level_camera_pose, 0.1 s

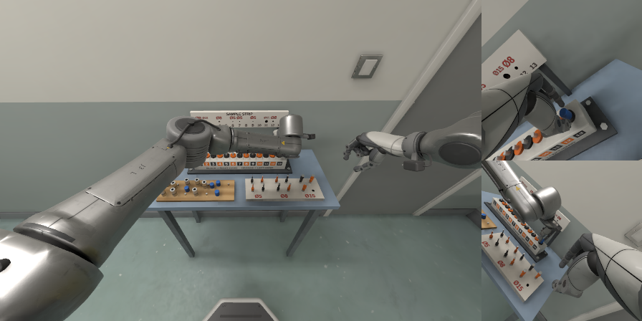R 355 363 372, -7 98 19, -34 -21 92, 17, tips 15 28 134, 17 73 135, 7 47 80, -11 44 72. L 186 503 593, 0 100 3, 1 3 -100, 17, tips 15 -28 134, 17 -74 136, 7 -48 75, -11 -43 68. Base. Head 0 43. Camera 594, 0 69 72, 100 0 0
R589591343493598519466479592017t500500500i500500500m500500500r500500500 L546626398500600503501503400017t500500500i500500500m500500500r500500500 B500500500 E500500

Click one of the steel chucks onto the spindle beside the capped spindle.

Ri499501500 L546626398500600503501503400016m500501504r500500503 E500499
